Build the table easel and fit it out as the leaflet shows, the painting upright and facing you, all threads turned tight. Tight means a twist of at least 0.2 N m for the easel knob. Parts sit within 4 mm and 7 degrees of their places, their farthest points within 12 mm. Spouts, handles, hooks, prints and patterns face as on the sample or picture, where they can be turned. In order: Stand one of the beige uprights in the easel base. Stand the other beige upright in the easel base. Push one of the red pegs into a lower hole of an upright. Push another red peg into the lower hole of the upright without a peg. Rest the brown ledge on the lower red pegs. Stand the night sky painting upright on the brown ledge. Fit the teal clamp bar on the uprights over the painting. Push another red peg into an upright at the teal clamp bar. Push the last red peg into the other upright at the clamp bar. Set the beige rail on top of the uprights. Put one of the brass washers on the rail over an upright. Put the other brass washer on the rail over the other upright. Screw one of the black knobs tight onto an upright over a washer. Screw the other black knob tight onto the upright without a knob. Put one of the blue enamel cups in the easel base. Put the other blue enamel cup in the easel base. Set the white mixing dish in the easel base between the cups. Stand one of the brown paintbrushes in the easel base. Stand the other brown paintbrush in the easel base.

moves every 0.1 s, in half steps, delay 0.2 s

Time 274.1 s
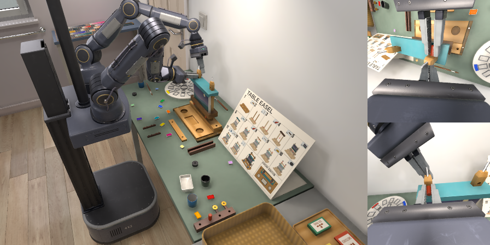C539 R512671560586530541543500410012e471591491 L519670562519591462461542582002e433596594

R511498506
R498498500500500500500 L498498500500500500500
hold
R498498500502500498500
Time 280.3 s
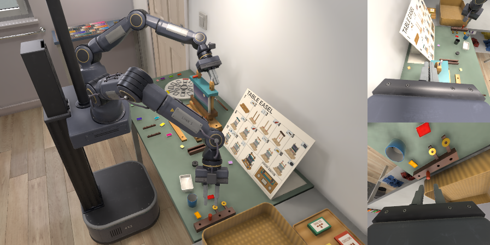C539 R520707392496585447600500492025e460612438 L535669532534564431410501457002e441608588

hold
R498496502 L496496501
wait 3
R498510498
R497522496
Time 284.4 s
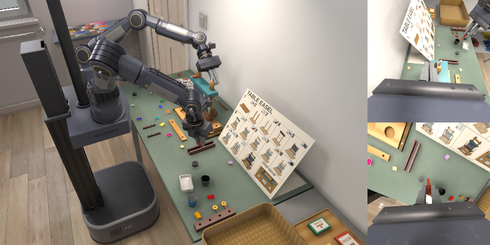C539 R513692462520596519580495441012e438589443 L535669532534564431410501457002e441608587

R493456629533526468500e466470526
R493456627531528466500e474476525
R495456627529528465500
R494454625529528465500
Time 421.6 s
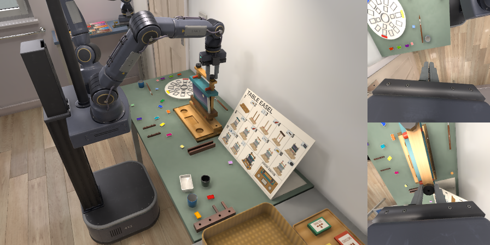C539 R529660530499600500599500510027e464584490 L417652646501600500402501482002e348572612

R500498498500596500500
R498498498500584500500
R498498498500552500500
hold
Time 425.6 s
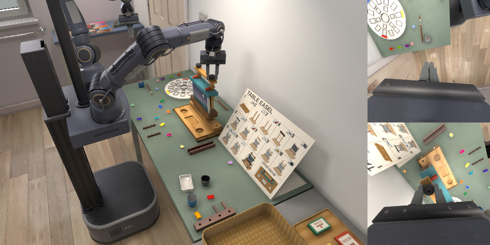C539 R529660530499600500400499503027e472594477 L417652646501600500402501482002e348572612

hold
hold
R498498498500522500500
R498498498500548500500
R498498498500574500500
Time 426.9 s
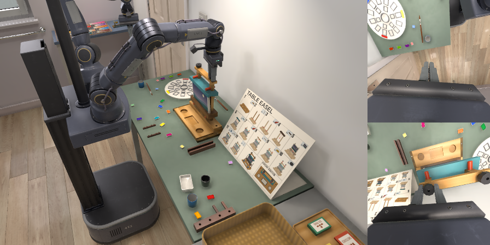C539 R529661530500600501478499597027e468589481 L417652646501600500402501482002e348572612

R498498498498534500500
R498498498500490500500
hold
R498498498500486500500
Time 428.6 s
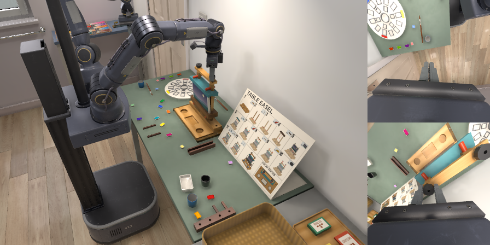C539 R529661530500600501513499599027e467587484 L417652646501600500402501482002e348572612

R498498498500512500500
R498498498500514500500
R498498498500514500500
R498498498500512500500
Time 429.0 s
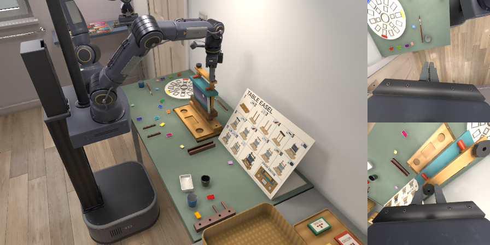C539 R529661530500600501519499598027e467587484 L417652646501600500402501482002e348572612

R498498498500508500500
hold
hold
R498498498500502500516
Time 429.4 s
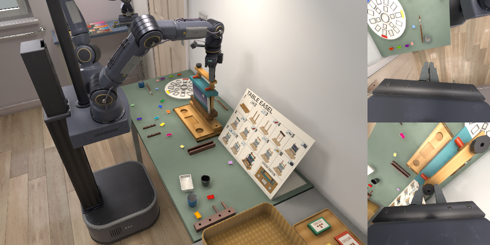C539 R529661530500600501525499597027e466587484 L417652646501600500402501482002e348572612

hold
hold
hold
hold
hold
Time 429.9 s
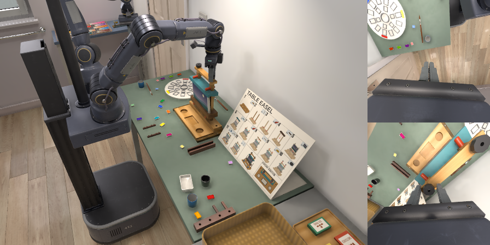C539 R529660530500600501526499597043e466587484 L417652646501600500402501482002e348572612

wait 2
R498484500 L499512496498494498540
R498468498 L499530494493488495540
R488456490 L501554492486482490540
R474452478 L502574488480474487540
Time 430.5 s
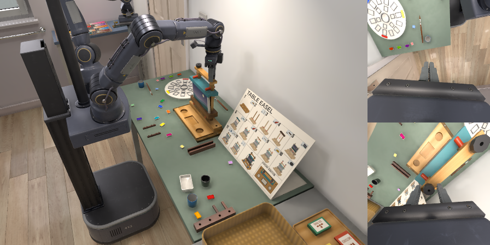C539 R529659530500600501526499597043e466587484 L417653646502600500402502481002e349572612

R448466458 L503594483475466484540
R427488439 L507604481473462482500
R410496424 L507614481470458481500
R403498419 L507616483470456481500
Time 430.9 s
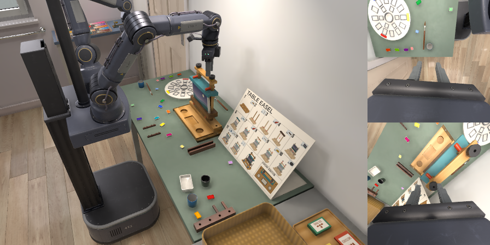C539 R524651526500600501526499597043e459582481 L418668643511599487407506463043e355571613

R404498421498500502500 L506610485470456481500
R406498424 L506606487472458480500
R415498431 L506596489475464482500
R430498445 L505576491481472485500
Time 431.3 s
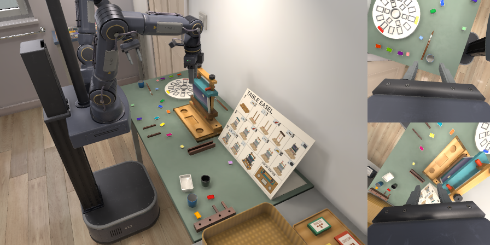C539 R504651509500600501526499597043e438573471 L420692640531591473425506435054e376573621

R453500461 L503550491486480490500
R469500475 L501528496493488495500
R486498486 L504512497497494496500
R492498491 L502506498
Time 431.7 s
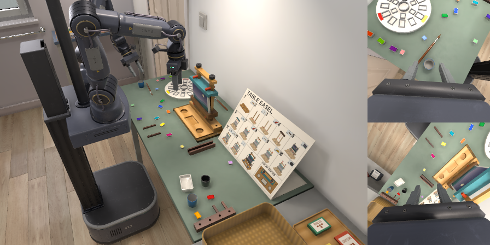C539 R490651497500600500526500597043e420570469 L421710638546583468441502419054e386585638

hold
hold
L500500498498500500500
hold
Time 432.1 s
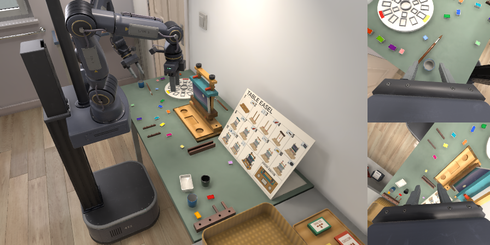C539 R488651496499600500526500597043e418570469 L421712638548582468444501417054e386587640

L498498498
hold
L498500498
L500510498
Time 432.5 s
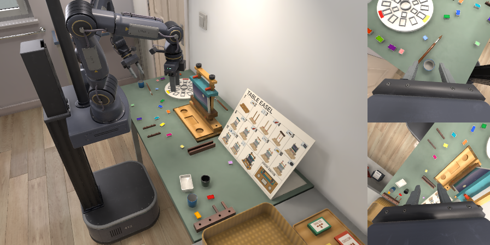C539 R488651496499600500526500597043e418570469 L421712638548581468444501417054e386588641

L501522496
L503536491
L503544491500500502500
L503544493
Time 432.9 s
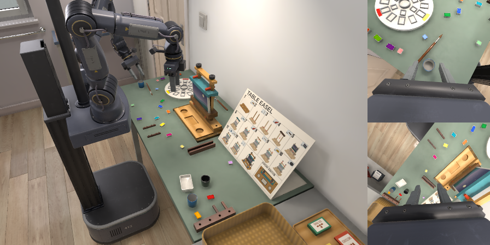C539 R488651496499600500526500597043e418570469 L422716637548581468444500417054e388591644

L505536493
L503526495
L501518496
hold
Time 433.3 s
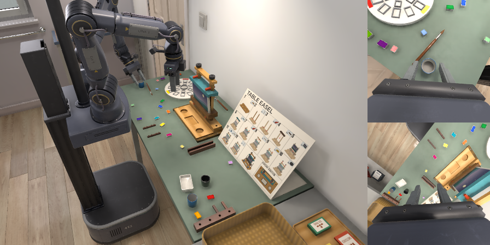C539 R488651496499600500526500597043e418570469 L423724636547582468444500417054e391598649

hold
hold
L500500500502500500478
hold
L498498498
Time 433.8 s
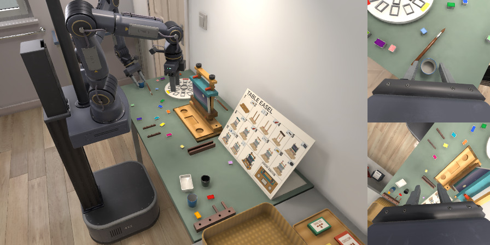C539 R488651496499600500526500597043e418570469 L423725635547582468444500417054e392599650

L498498498
hold
hold
hold
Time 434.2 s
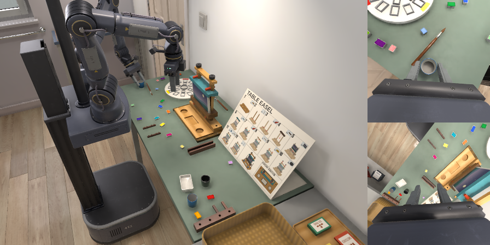C539 R488651496499600500526500597043e418570469 L423725635548582468444501417039e391599650

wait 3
L500482498
L503466493
L518460477500504500500
L537464455500508500500
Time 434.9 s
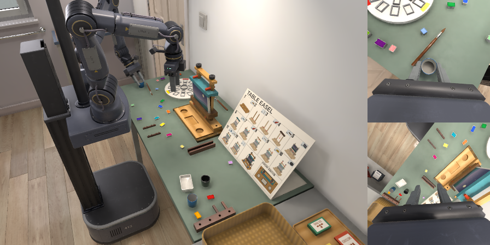C539 R488651496499600500526500597043e418570469 L423723635547582468444501417038e391596648

L559472431500514500500
L577482412500516498500
L585488403500518498500
L587488400500518500500e562498459
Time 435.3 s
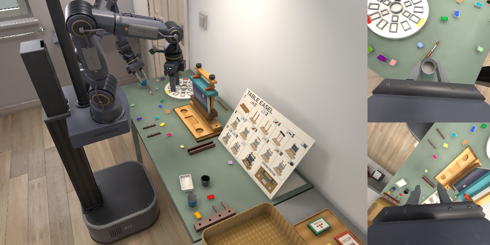C539 R488651496499600500526500597043e418570469 L431717627545582466439501421038e393592642

L588486398500520500500e569500450
L587486400500520498500e566502448
L587486400500518498500
L587486402500518498500
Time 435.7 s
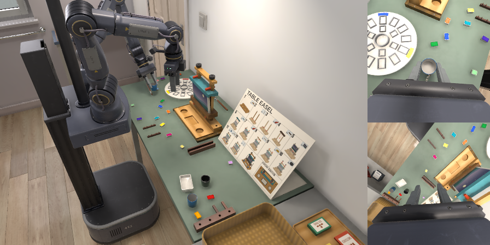C539 R488651495499600500526500597043e418570469 L453714603539582459427501432038e410591631

L587486402500520498500
L587488402500520500500
L589488400500518500500
L587486402500518498500
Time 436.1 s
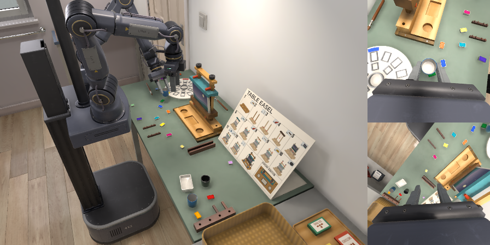C539 R488651495499600500526500597043e418570469 L472712582534582453418501443038e424592614

L577488412500516498500
L565494426500514498500
L543512452500508498500
L524528476500504500500
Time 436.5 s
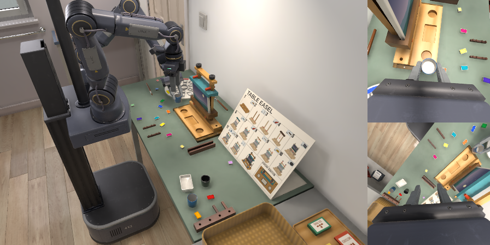C539 R488651495499600500526500597043e418570469 L488710565528582450412501453038e431595599

L509532490
L502526498
R496498501 L498514502
L496508503
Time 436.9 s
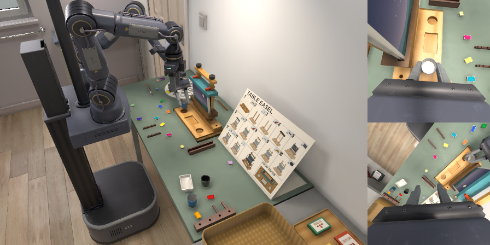C539 R488651495499600500526500597043e418570469 L495715557525582449410501457038e437601593

hold
L496502501
hold
hold
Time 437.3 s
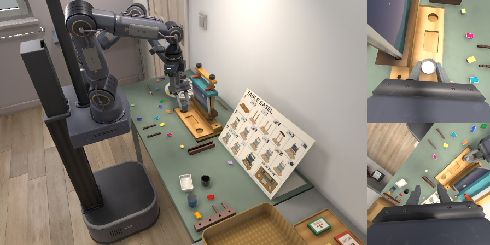C539 R488651495499600500526500597043e418570469 L495718557526582449410501456038e438603594

L498498502
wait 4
L496498503
hold
hold
hold
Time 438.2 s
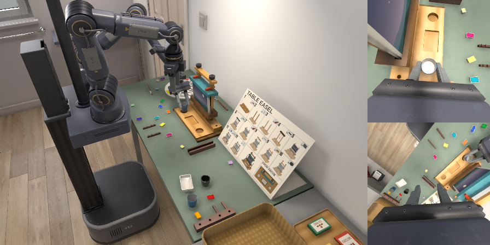C539 R488651495499600500526500597043e418570469 L495718558526582449410501456038e438603594

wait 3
L496500501
L494504499498500500500
L494506499
L496508501
L496508501
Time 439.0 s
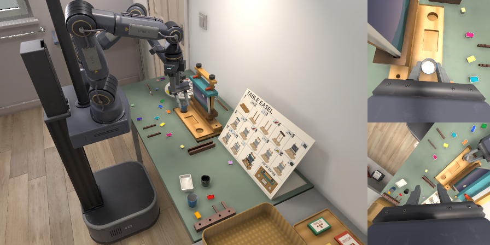C539 R488651495499600500526500597043e418570469 L494719558525582448410500456038e438604595

L496508501
L498508500
L498508500
L498508500
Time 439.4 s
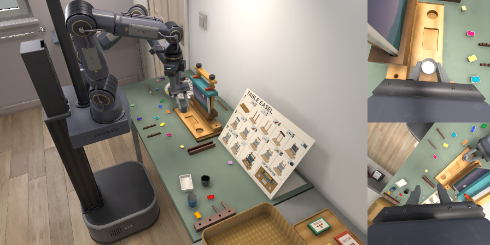C539 R488651495499600500526500597043e418570469 L494721558525582448410500456038e440606596

L498508500
L498508500
L498506500
L498506500
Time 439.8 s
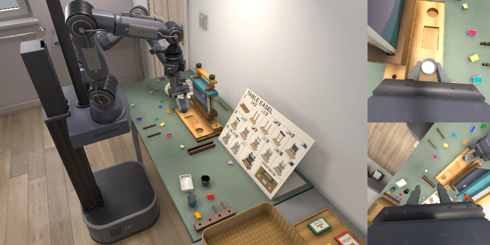C539 R488651495499600500526500597043e418570469 L494723557525582448410500456038e440607597

hold
hold
L498498500
hold
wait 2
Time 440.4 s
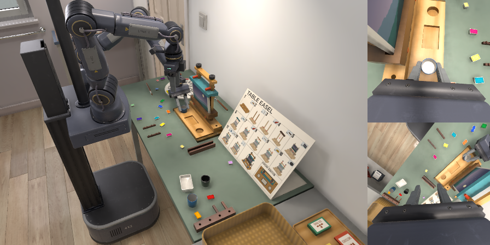C539 R488651495499600500526500597043e418570469 L494724557525582448410500456038e441608597

L498498500500500500516
hold
hold
hold
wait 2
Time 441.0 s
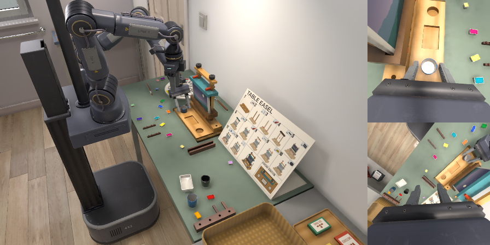C539 R488651495499600500526500597043e418570469 L494723557525582448410500456054e441608596

R498508488498502498512 L492486512
R502518473497504496500 L487472520
R503530455497506494500 L481458530
R506544438497506492500 L476450537502502502500
R511558417496508490500 L464444549505504503500
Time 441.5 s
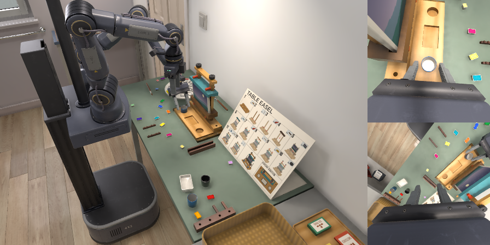C539 R489653492500600499528501596043e417570469 L493721559525582448410500456054e439605598

R513564407496510488500 L453446557509504503500
R512568403494512489500 L437444571515506504500
R511568399494512489500 L424438582517508505500
R511568399494512489500 L417434589517508505500
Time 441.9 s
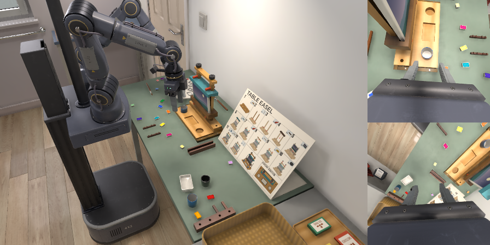C539 R491665476507600497533501594055e418570470 L486710569523584451409501458054e431594599

R513570398494512487500 L416432591519508507500
R513570398494512487500 L416432591519508507500
R513568398494512487500 L417432589519510507500
R513570396494512489500 L416430593519510507500
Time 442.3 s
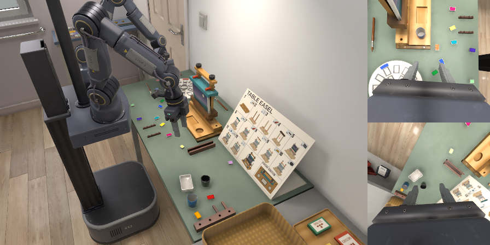C539 R494680454514599492542501591055e427571469 L469696587518590461407502463054e414580600

R513568398494512489500 L416430593519508507500
R514566400494512487500 L418434591519508507500e408472505
R514566400492512487500 L414430593519508507500
R512558413494510489500 L416430593519510507500
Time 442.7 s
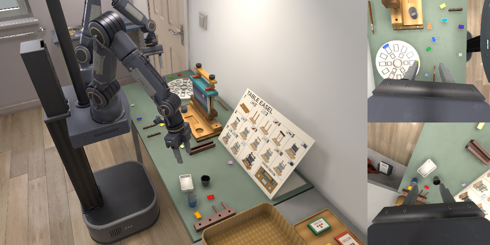C539 R498697430522597487550501586055e443580460 L450680608511596474405503470054e388569601

R511546431496508490500 L417430595519508507500
R507530454497506494500 L417430595521508507500
R504516475497504496500 L420432590519508507500
R502506488 L425438586517508507500
